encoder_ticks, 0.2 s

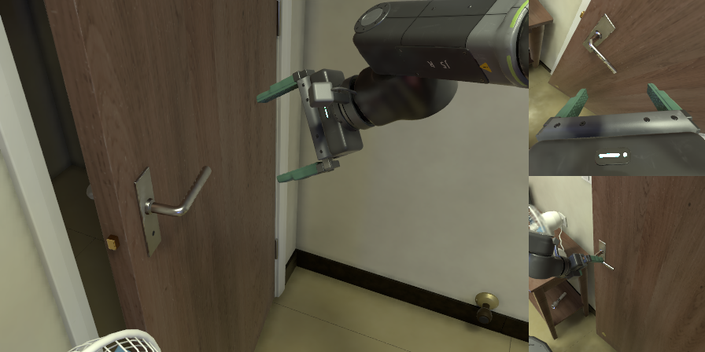R joints 83 14 95 56 36 46, 194 -496 1120, 56 -59 -59, 0 -71 71, 110. Torso joints 461. Camera 434 118 1544, -27 -75 -60, -94 34 -1
2989,2211,3133,2680,2455,2572,110,461

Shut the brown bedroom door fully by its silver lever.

2927,2241,3103,2541,2433,2640,92,461
